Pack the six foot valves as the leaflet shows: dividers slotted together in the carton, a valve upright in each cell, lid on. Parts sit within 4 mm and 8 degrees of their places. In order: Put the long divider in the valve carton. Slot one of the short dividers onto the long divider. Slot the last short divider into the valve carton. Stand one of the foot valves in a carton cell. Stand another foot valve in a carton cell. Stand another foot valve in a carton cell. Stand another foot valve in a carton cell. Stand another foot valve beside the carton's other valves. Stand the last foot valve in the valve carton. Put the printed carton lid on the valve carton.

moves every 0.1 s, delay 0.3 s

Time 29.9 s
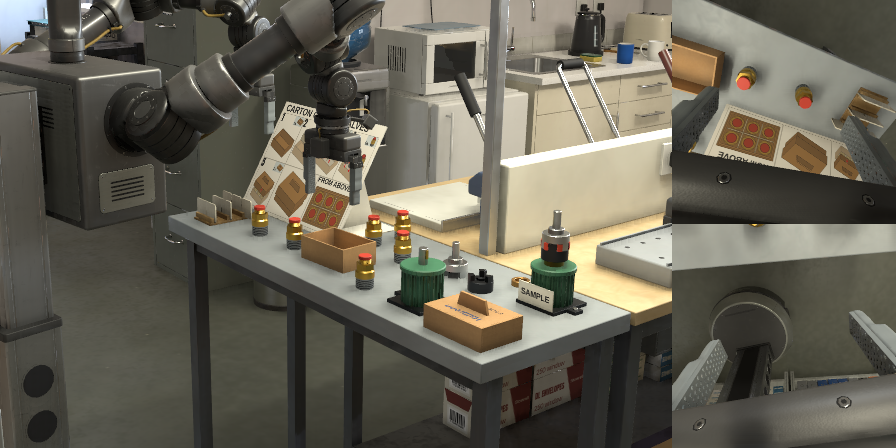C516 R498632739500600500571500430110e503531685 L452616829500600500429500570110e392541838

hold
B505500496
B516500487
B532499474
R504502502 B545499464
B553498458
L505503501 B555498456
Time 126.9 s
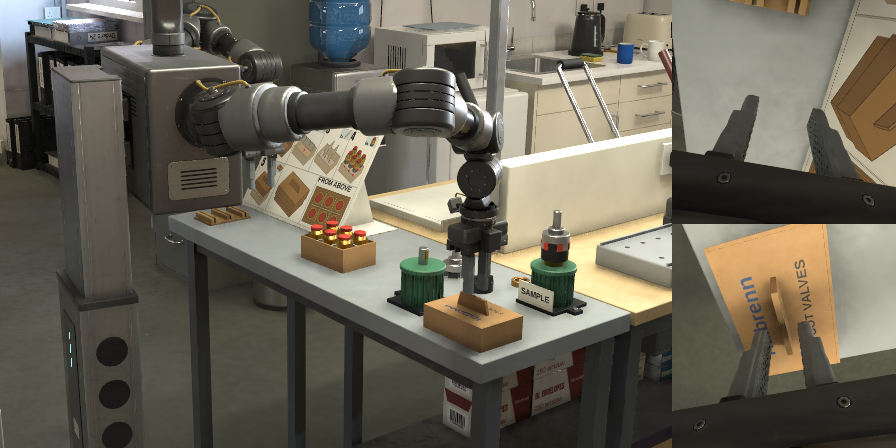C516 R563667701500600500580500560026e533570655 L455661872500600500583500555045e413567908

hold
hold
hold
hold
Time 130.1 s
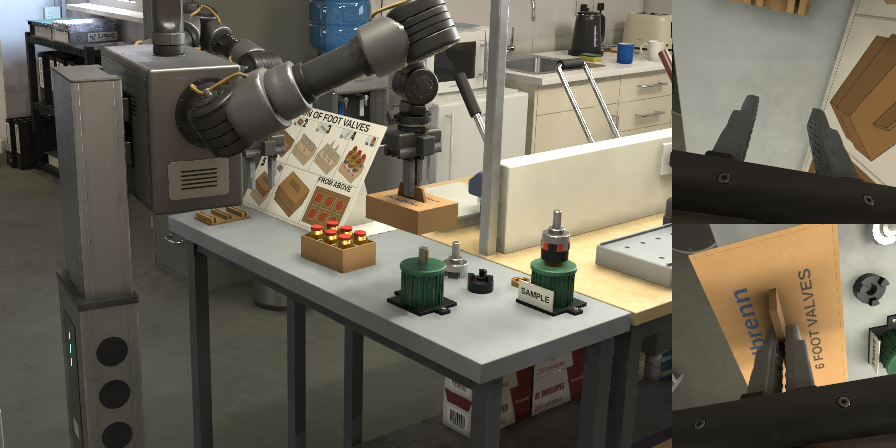C516 R537632745500600499579500562005e535543690 L455661872500600500583500555045e413567908

R471500548
R471500548501499500500e487497549
R470500548501499501500
R470501547
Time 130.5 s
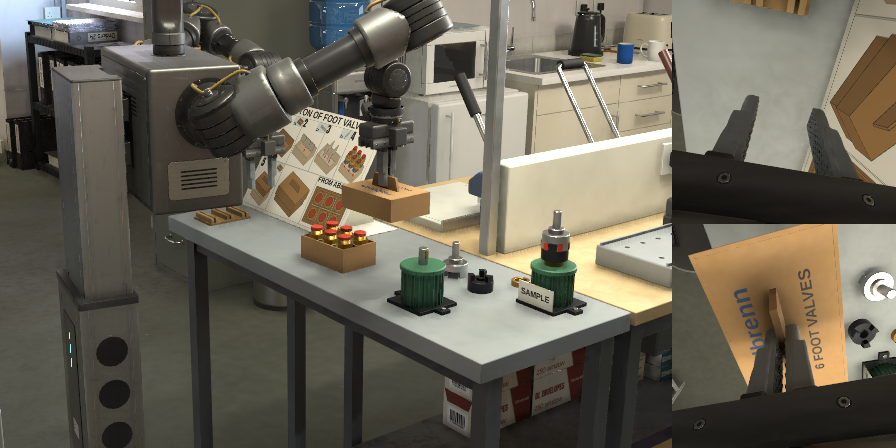C516 R525632766500600500578500562005e533541711 L455661872500600500583500555045e413567908

R471506547500499500500
R473513545
R478527537
R484537528e490525534
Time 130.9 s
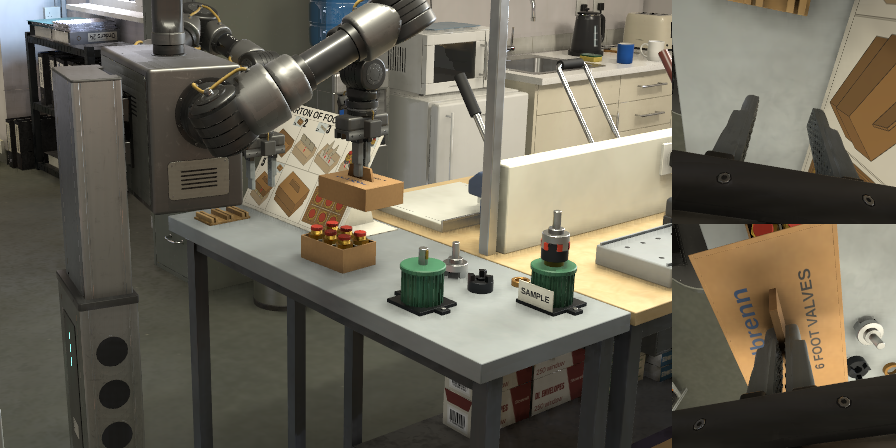C516 R512632788500600500577500563005e528541732 L455661873500600500583500555045e413567908

R491537515501499500500
R497529504e504523510
R501517499501500500500e507517502
R501508499
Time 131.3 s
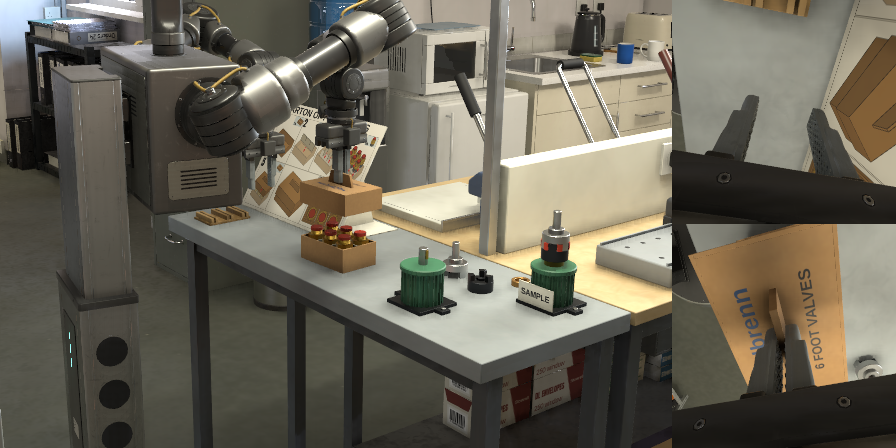C516 R502642804500600499577501564005e521549751 L455662873500600500583500555045e413567908

hold
hold
hold
hold
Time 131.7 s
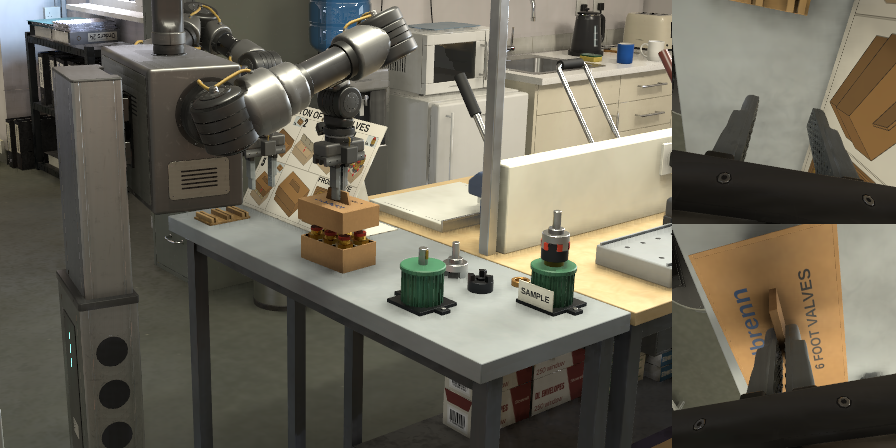C516 R502650806500600500577500564005e523556753 L455661872500600500583500555045e413567908

hold
hold
R500509499
R500518499
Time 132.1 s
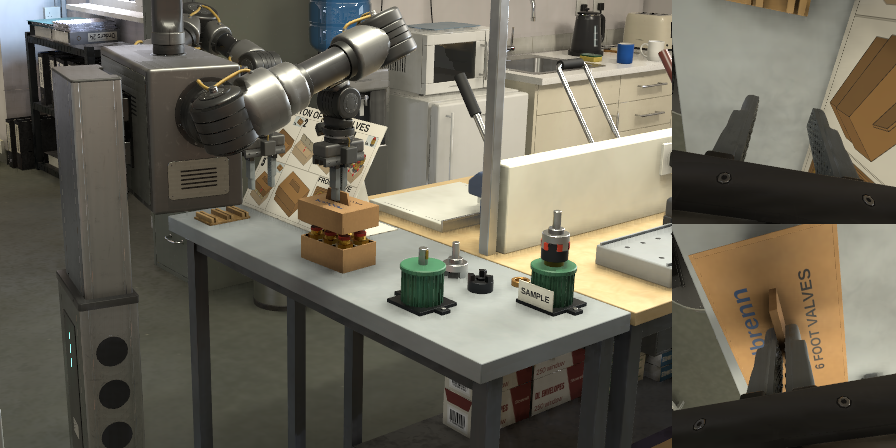C516 R501651806500600500577500564005e523556753 L455662873500600500583500555045e413567908

R500521500
R501518500
R500513500
R499508500
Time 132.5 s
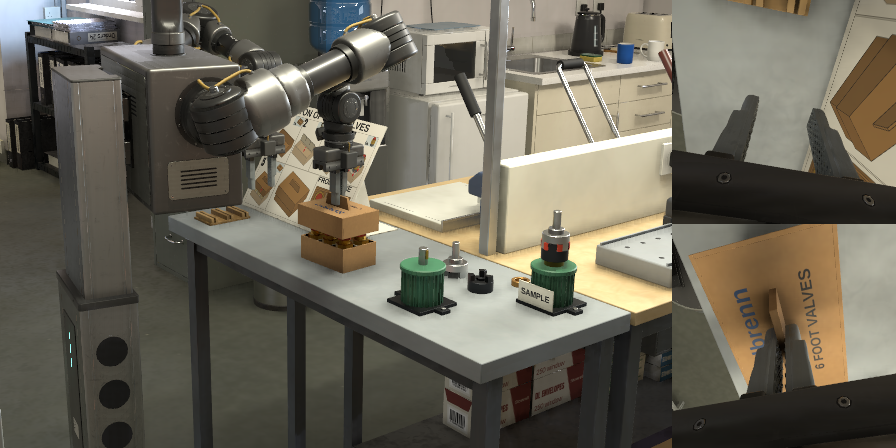C516 R501654805500600500577500564005e523559754 L455661873500600500583500555045e413567908

R499505500
R500504499
R501503500
hold
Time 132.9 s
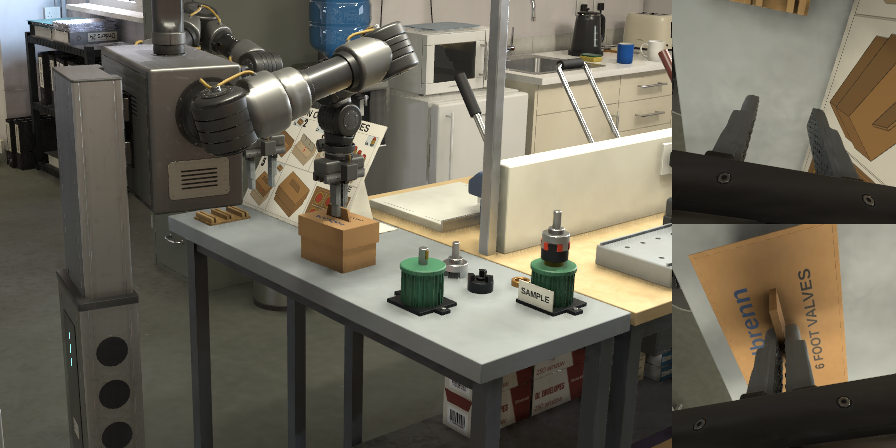C516 R502660806500600500577500564005e524563755 L455661873500600500583500555045e413567908

R500500500
hold
hold
R500503499
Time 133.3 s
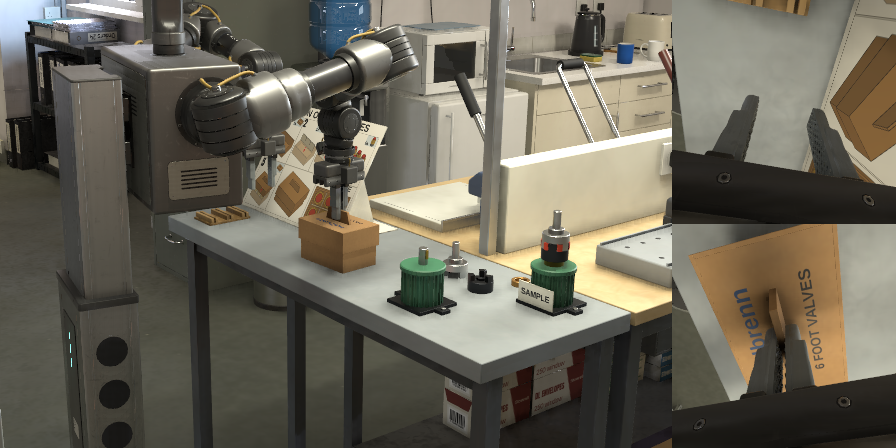C516 R502662806500600500577500564005e524564756 L455662873500600500583500555045e413567908

R500507499
R500509500
R500508500
R500506500
R500504500
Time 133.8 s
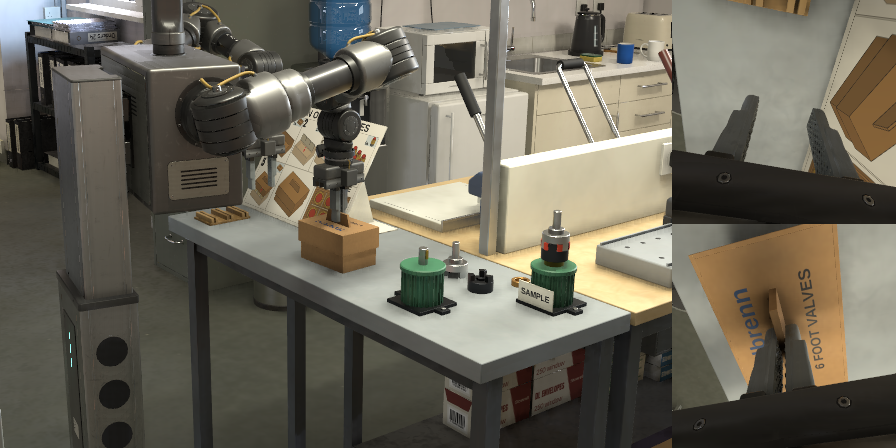C516 R502663806500600500576500564005e524565756 L455662873500600500583500555045e413567908

R500503500
hold
hold
R500502500500500500513
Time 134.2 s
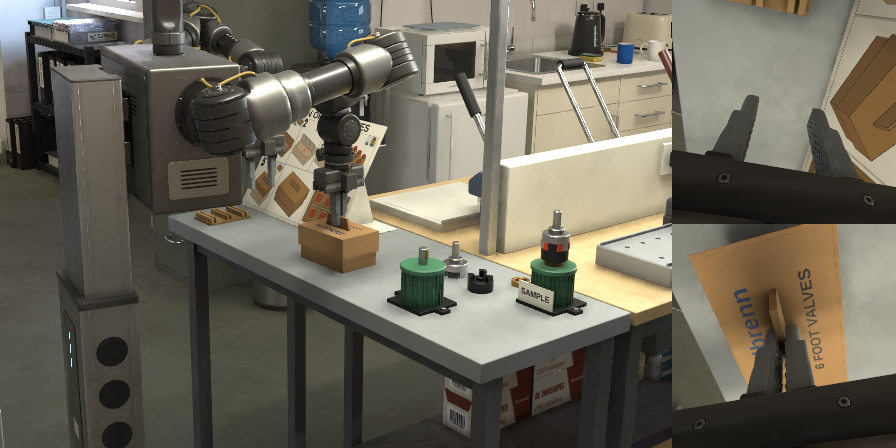C516 R502665806500600500577500564005e524567756 L455661872500600500583500555045e413567908

hold
hold
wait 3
R500499499
hold
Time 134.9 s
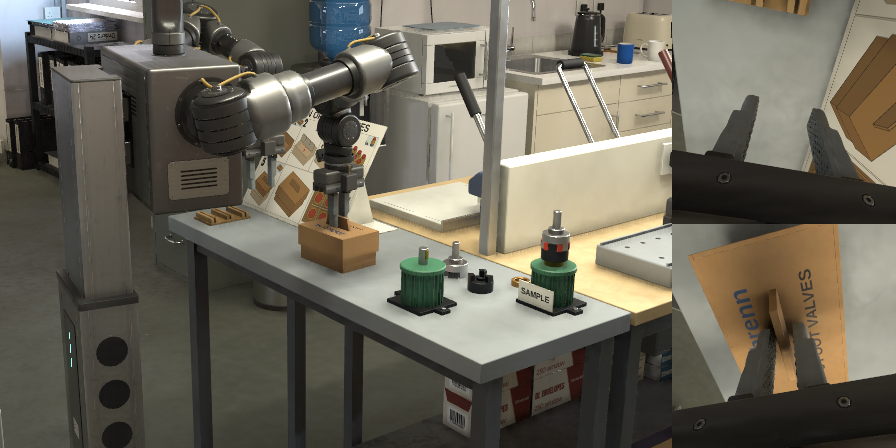C516 R502666806500600500577500564018e524567756 L455662873500600500583500555045e413567908

hold
hold
R500490500500500500532
R500479499
R500465495e498472491
